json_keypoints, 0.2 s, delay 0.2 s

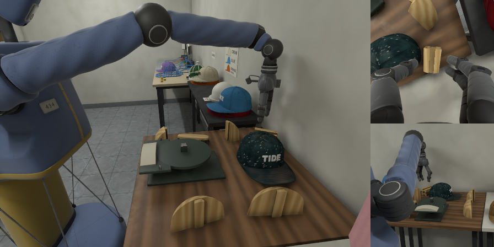R 993 94 131, -3 -5 -100, 39 92 -6, 67, tips 0 -46 177, 15 44 178, -15 44 178. Base. Camera 723 -715 469, -7 90 -42, 100 7 -3
{"arm": {"points": [996.4, 100.5, 251.0, 976.4, 54.0, 133.8, 1010.3, 134.5, 128.7], "thumb": [0.0, -45.9, 176.7], "index": [15.2, 44.0, 178.2], "middle": [-15.2, 44.2, 178.1]}, "base": [0.0, 0.0, 0.000]}

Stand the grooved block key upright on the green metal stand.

{"arm": {"points": [998.3, 101.1, 224.1, 978.7, 53.6, 107.1, 1012.7, 134.6, 101.6], "thumb": [0.0, -46.2, 176.7], "index": [15.2, 44.3, 178.2], "middle": [-15.2, 44.6, 178.1]}, "base": [0.1, 0.0, 0.000]}
